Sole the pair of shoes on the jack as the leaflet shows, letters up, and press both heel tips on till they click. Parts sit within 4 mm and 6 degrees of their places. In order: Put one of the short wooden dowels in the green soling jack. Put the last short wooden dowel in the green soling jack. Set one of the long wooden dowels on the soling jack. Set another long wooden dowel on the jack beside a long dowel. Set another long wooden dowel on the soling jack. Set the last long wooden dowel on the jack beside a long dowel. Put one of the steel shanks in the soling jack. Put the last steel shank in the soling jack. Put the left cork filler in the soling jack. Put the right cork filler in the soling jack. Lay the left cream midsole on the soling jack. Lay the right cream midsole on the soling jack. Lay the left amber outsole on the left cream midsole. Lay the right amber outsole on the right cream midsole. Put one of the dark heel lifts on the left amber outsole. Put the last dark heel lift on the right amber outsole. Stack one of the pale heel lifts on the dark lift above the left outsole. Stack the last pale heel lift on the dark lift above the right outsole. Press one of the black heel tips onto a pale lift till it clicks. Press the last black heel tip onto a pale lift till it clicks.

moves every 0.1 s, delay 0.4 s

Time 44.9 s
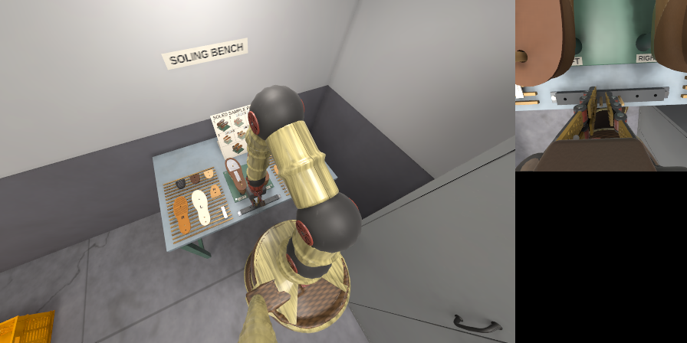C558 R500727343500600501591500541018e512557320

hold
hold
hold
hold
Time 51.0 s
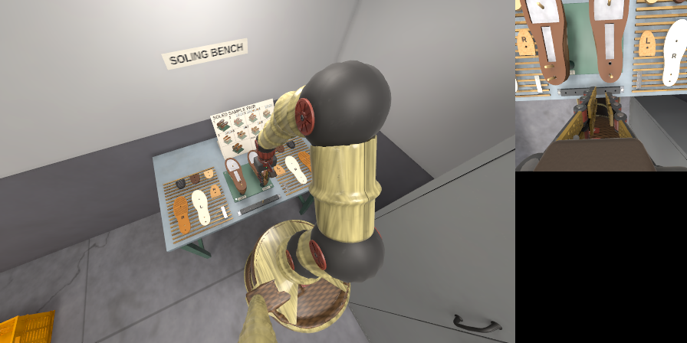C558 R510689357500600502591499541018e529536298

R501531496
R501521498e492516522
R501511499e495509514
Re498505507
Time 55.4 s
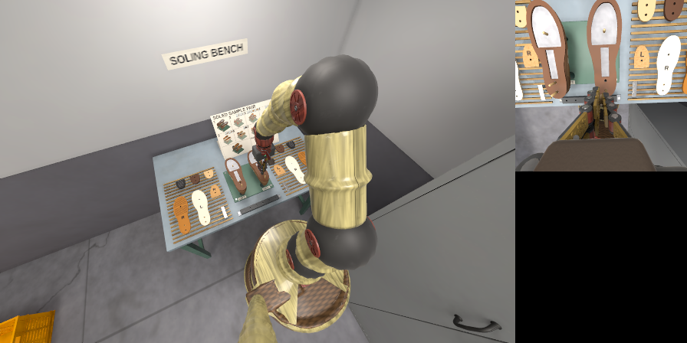C558 R508684372500600500591500542004e528538305

hold
hold
R501503501
R502506501
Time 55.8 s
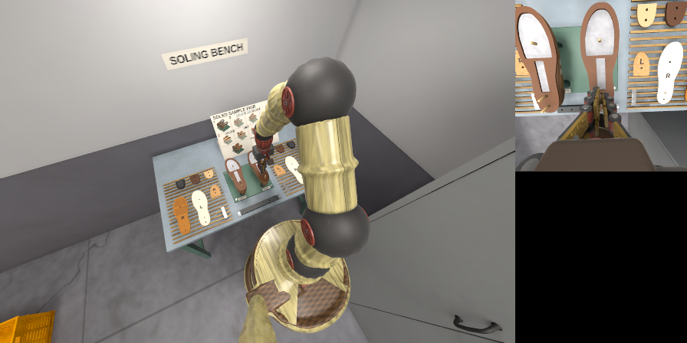C558 R508691377500600501591500542004e526541311

R502507500
R501505500
R501505499
R501506499
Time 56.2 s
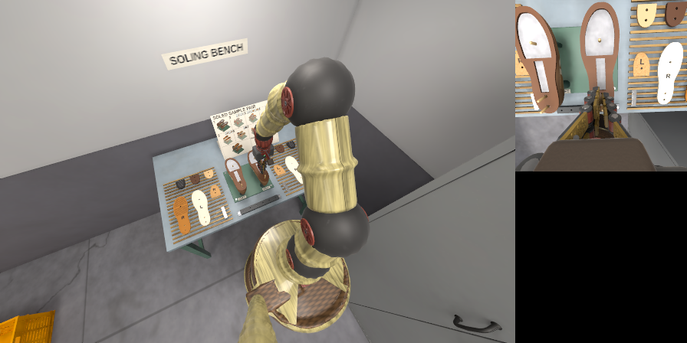C558 R508692377500600501591500542004e526542313

R501508499
R501508499
R501505499
hold
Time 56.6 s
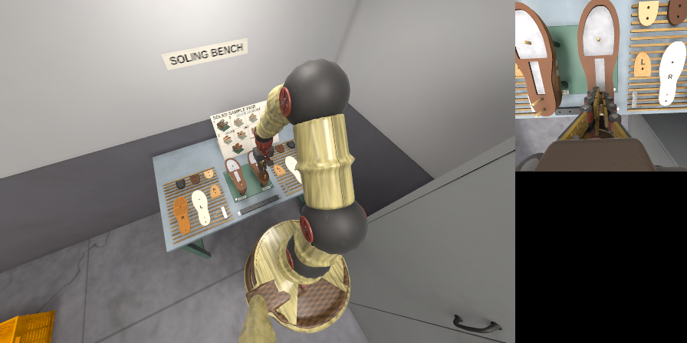C558 R509695378500600501591500542004e526543315

hold
R501500499500500500524
hold
hold
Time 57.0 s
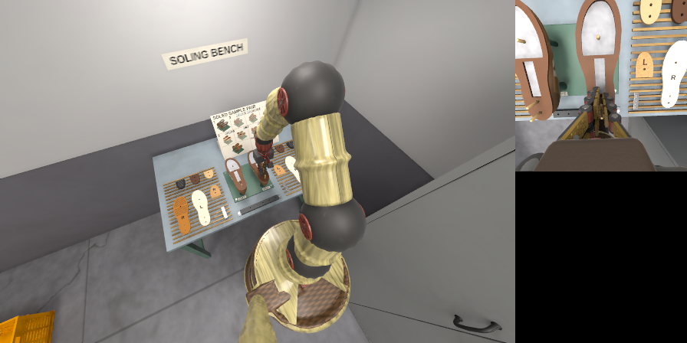C558 R509698377500600501591500542004e525545317

hold
hold
hold
hold
hold
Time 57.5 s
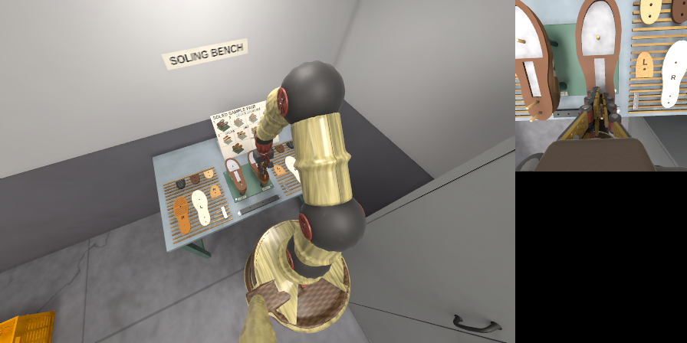C558 R509699378500600501591500542006e525545317

hold
hold
R500494500
R500487499
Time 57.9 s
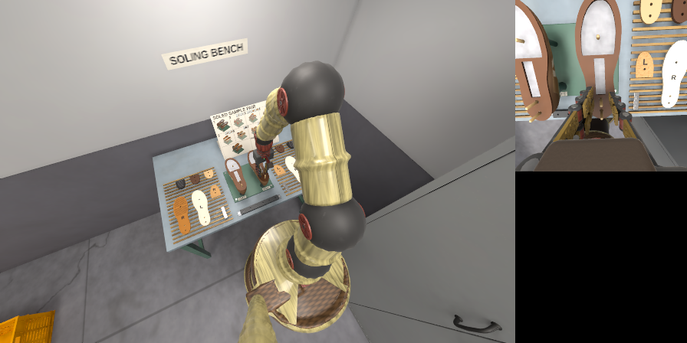C558 R509699377500600501591500542030e525545317

R499476498
R497466495
R491460491
R482461484
R473472476
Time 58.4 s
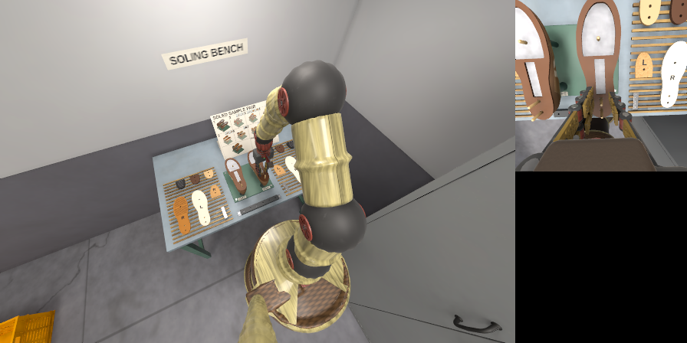C558 R509697377500600501591500542030e526544315

R465488469
R461503466
R461512465
R462515466
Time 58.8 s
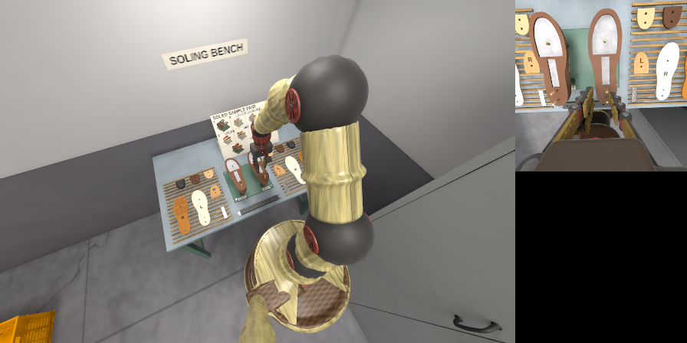C558 R504682374500600502591499542030e527537304

R462516466
R462516466
R462517465
R464520467
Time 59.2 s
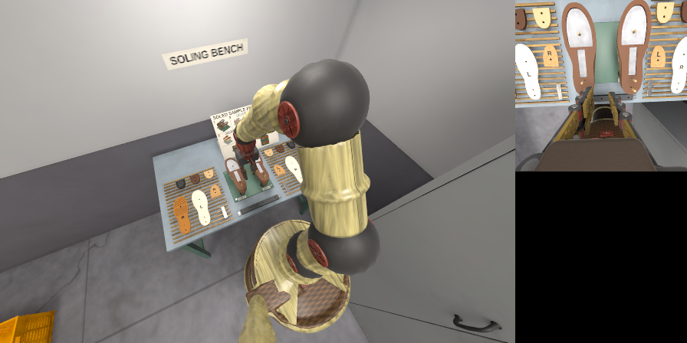C558 R489681361501600502591499541030e523535297

R466525469
R471533473
R476540478
R483547483
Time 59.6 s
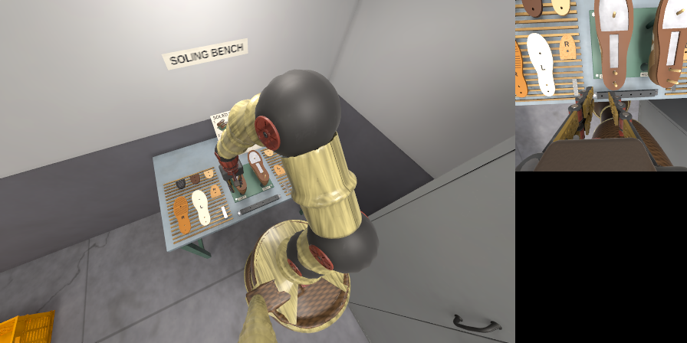C558 R473688347501600502591499542030e514538296

R488550488500500501500
R493549491
R496544494
R499535497
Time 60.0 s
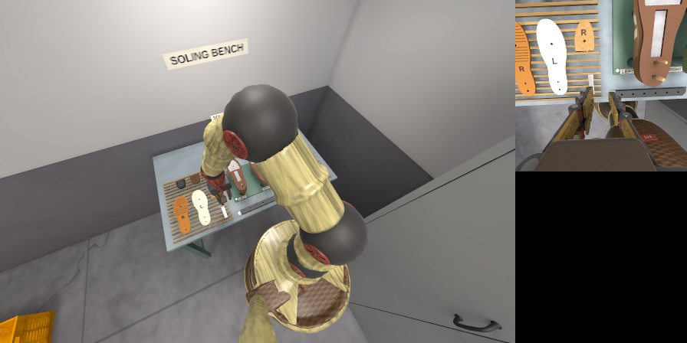C558 R460702336501600501591499542030e502544299

R501524499
R501513500
R502505499
hold
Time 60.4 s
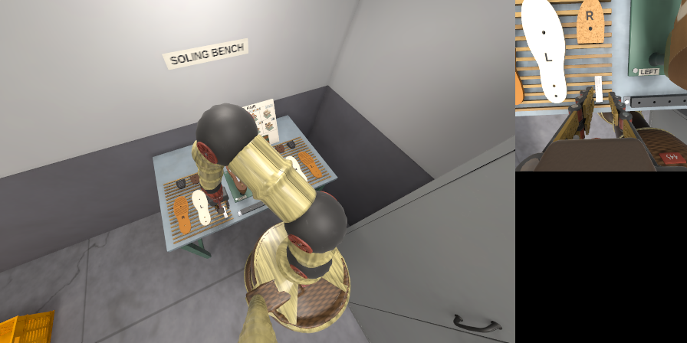C558 R456722332501600501591499542030e489557305

hold
hold
R499502500
R498506499500500501500
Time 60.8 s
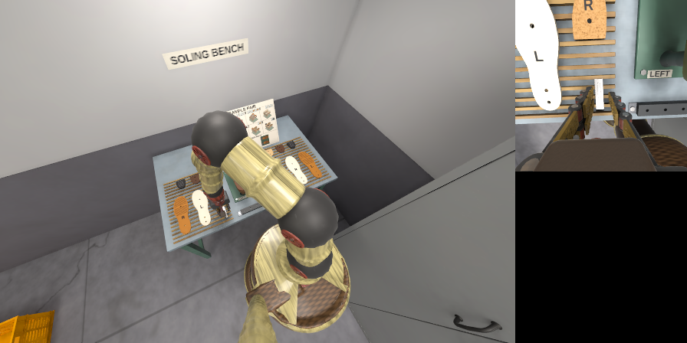C558 R456729332500600501591499542030e485562308

R498508499
R499506500
R501503500
hold
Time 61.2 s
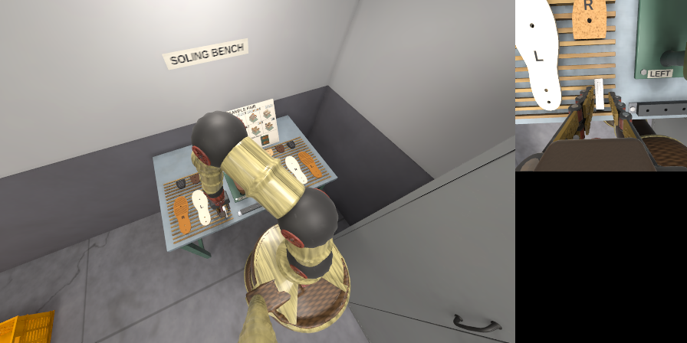C558 R455730332500600501591500542030e484563309

hold
R501503500500500500490
R501503500500500500490
R501503500501500500490
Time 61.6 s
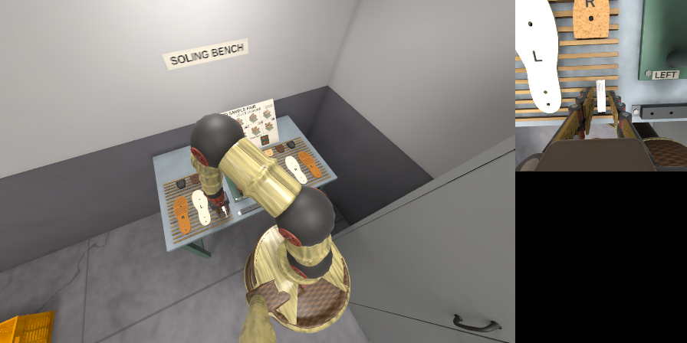C558 R454732332499600501591500542030e483565310

hold
hold
R501503500500500500500
R502503500500500500490
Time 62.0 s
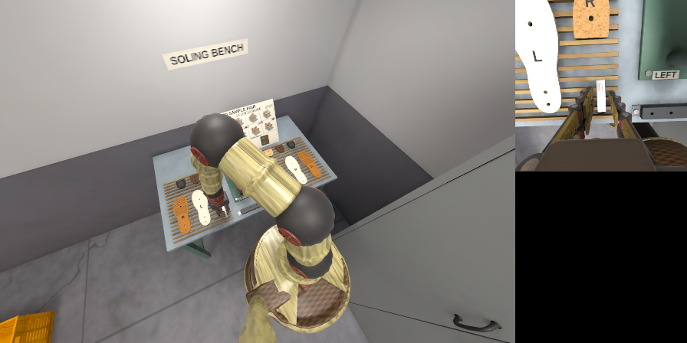C558 R454732332499600501591500542030e483565310

hold
hold
R503502500501500500494
hold
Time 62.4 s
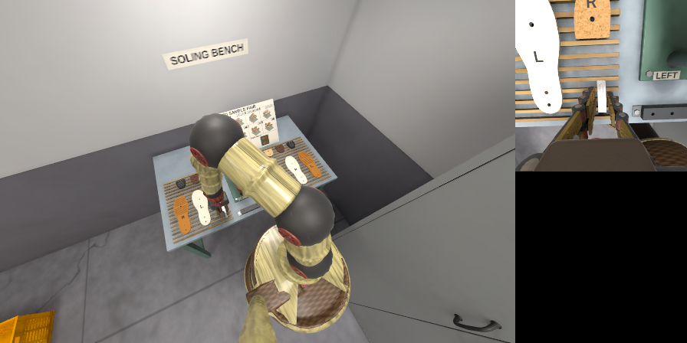C558 R454732332499600501591500542020e483565310

hold
R502498499
R502491499
R503478500
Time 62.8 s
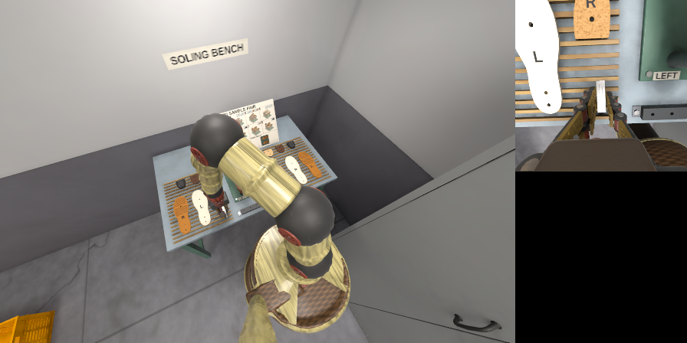C558 R454732332499600501591500542018e483565310

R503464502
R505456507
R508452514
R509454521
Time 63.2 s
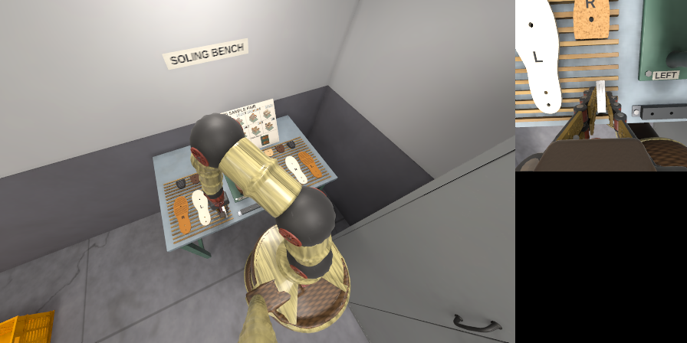C558 R455731332499600501591500542018e484564309

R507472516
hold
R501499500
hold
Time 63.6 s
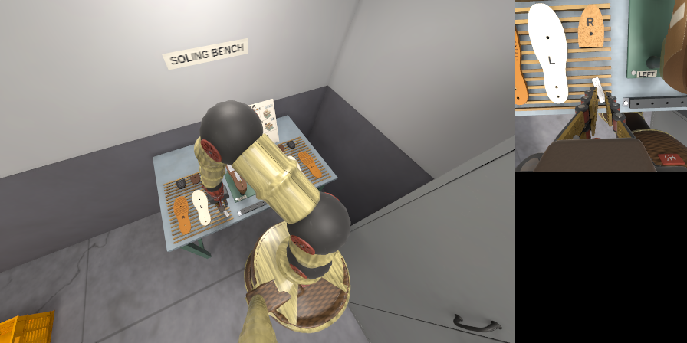C558 R456715335499600502591501542014e494552304

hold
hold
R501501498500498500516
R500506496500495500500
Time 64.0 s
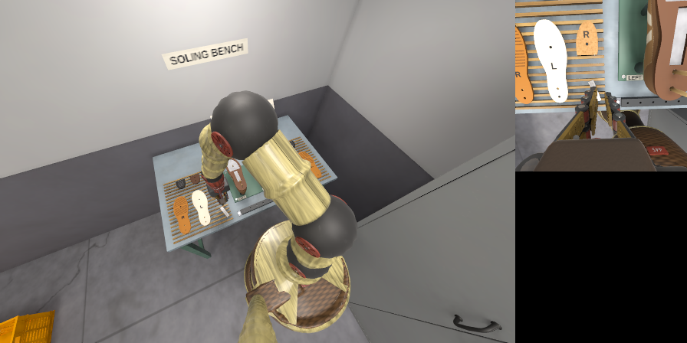C558 R457708339499600501591500542014e498549303

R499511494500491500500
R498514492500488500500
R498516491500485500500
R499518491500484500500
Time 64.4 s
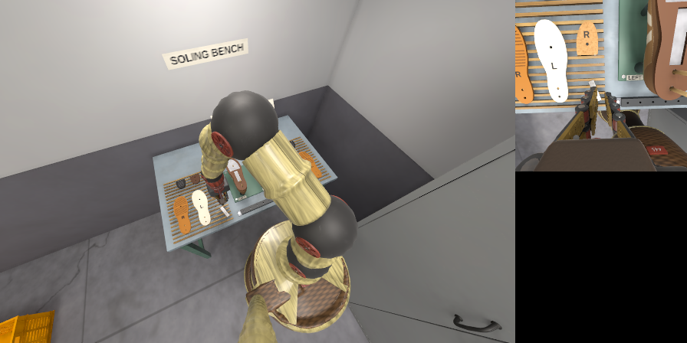C558 R457708339499600501590500543014e498549303

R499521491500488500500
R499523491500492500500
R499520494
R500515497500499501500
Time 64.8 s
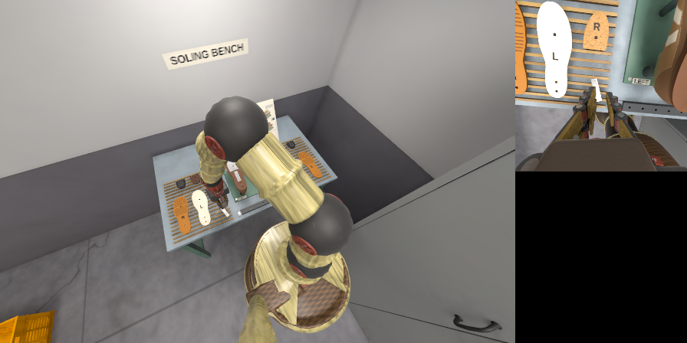C558 R456714336500600501582500557023e494552304

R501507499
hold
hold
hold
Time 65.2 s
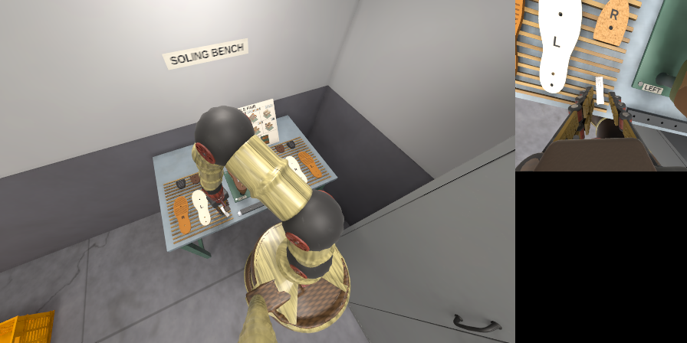C558 R455724333500600501574499567030e488559307

R501499499
hold
hold
hold
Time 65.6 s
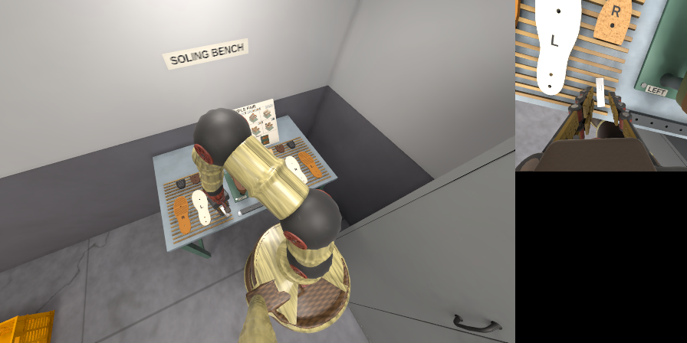C558 R455726333499600501574500567030e487560307

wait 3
R501502499
R501506499
R501510499
R500510500
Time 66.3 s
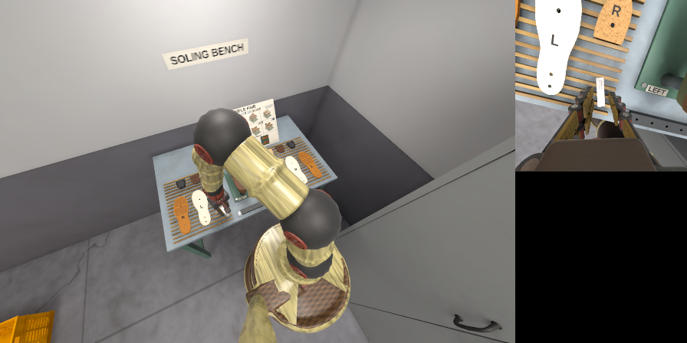C558 R455726332499600501574500567030e487560307

R501509500
R501506500
R501503500
hold
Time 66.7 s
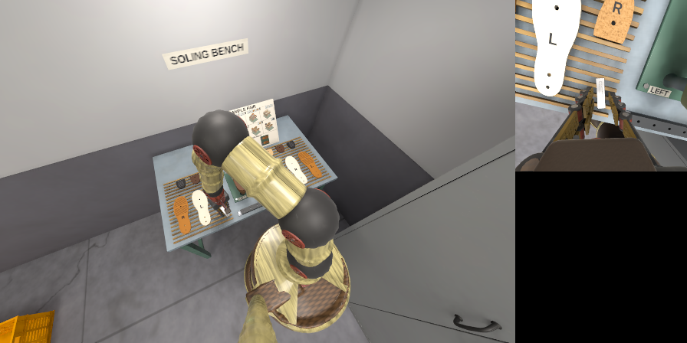C558 R455729332499600501574500567030e485562308

hold
R501502500500500500490
R501502500500500500490
R501502499500500500490
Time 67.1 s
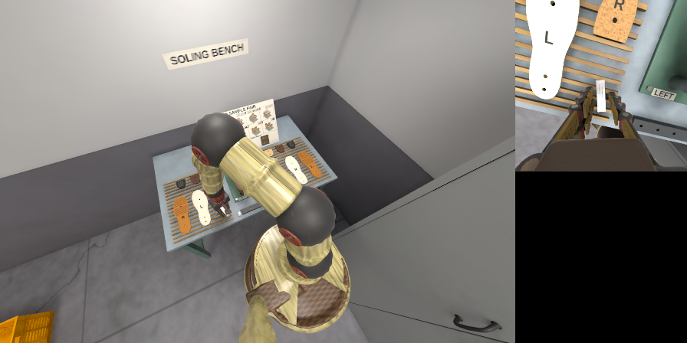C558 R455732333499600501574500567030e483564310

hold
R502502499500500500487
R502501499
hold
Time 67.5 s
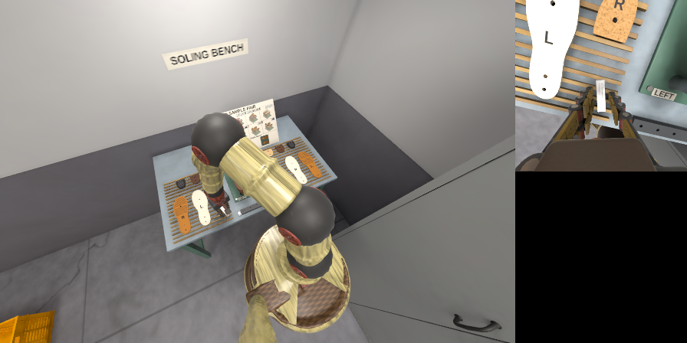C558 R455732333499600500574500567030e483565310

hold
R502497499
R502489499
R502477501
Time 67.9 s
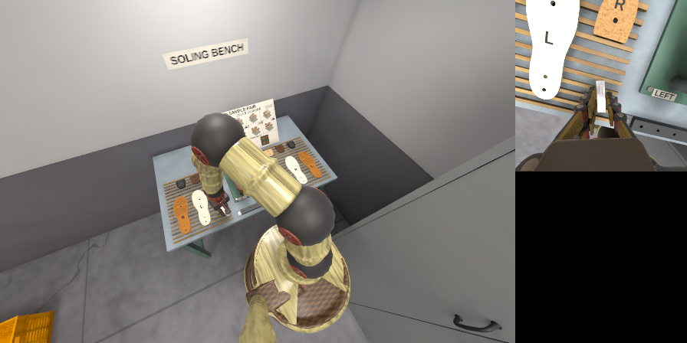C558 R455732333499600501574500567018e483565310

R502464503
R505456507
R508452514
R510452522500503500500
R513455529500508499500
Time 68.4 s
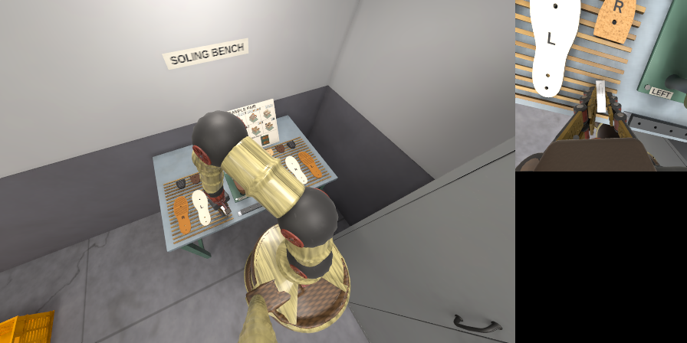C558 R456728332499600501574500567018e486561308

R516460535500510499500
R517464539500510499500
R518467541500510500500
R519468542500511500500
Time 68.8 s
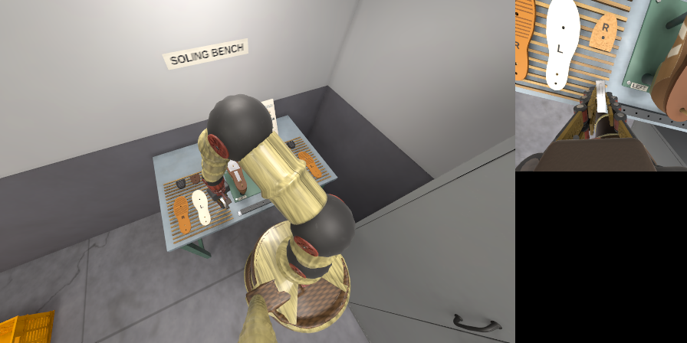C558 R458710338498600501575500566018e497549303

R520475541500511499500
R519485539500510499500
R515500533501508499500
R511515524
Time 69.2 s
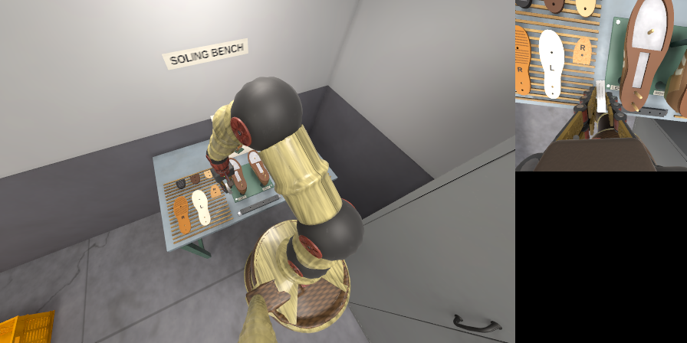C558 R464695354499600500584501555018e507543304

R507523514
R504521506
R503513501
hold
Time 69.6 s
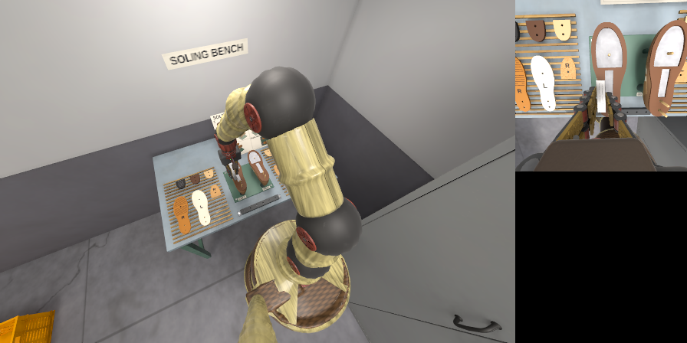C558 R471688370499600500591501542018e511543309

hold
R501498500
hold
hold
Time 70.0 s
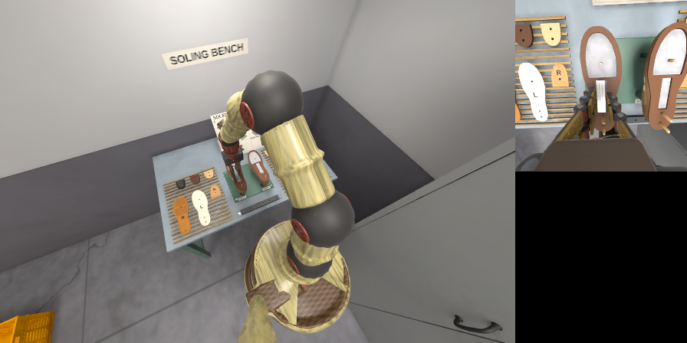C558 R473697373500600501591500541018e509548314

hold
R503500498
R504502497
R504504498
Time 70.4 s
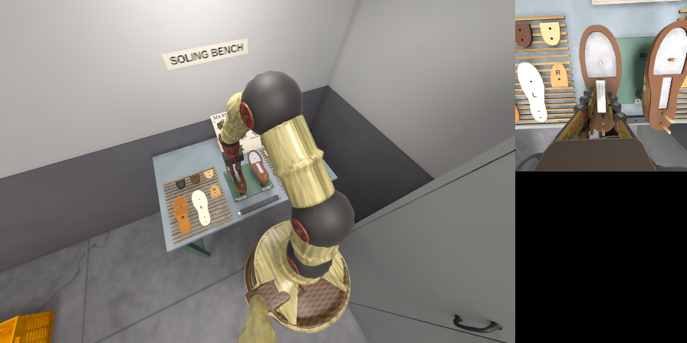C558 R473697373500600501591500542018e509548315

R502503499
R502501499
hold
hold
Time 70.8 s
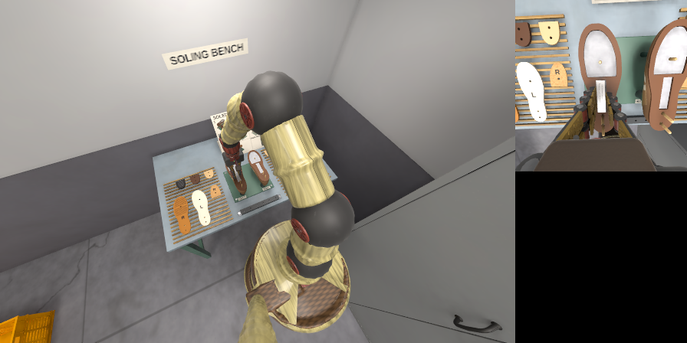C558 R473698373500600501591500542018e509548315

hold
R501499499500500500510
hold
hold
hold
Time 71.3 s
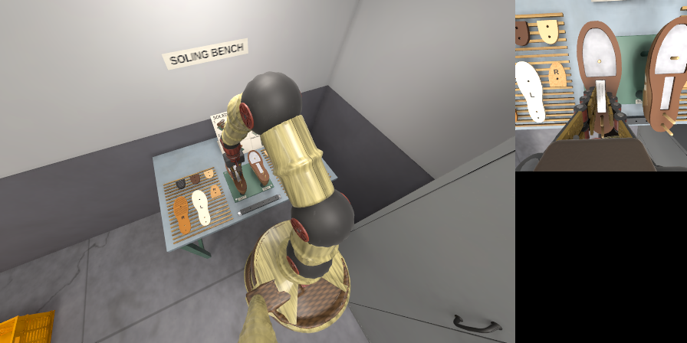C558 R474699373499600501591500541018e509548316

hold
hold
hold
hold
R502492500
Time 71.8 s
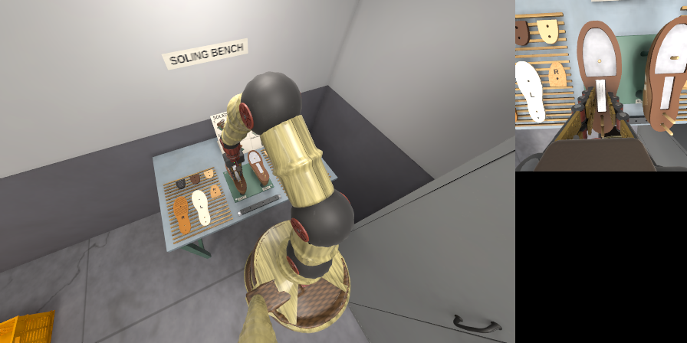C558 R474699373500600501591500542027e509548316

R503482500500500500503
R509469500
R518463499
R533468500
R547480500
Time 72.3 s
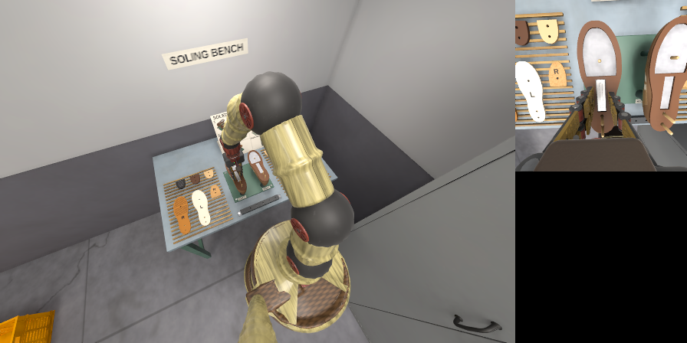C558 R474698372500600501591500542028e509548315

R555494500
R557504500
R557510499
R557511499
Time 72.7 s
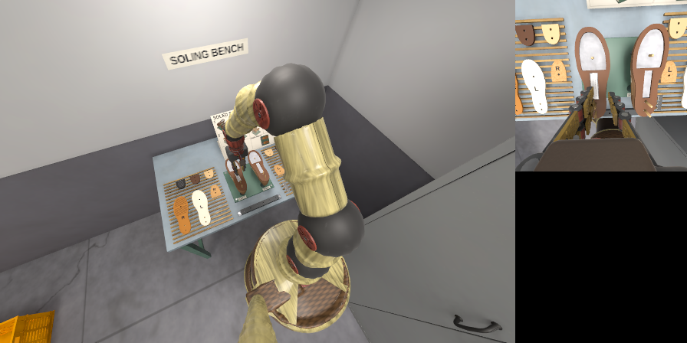C558 R481686373499600501591500542030e517541308

R557511499
R557512499
R556516499500499499500
R553522499
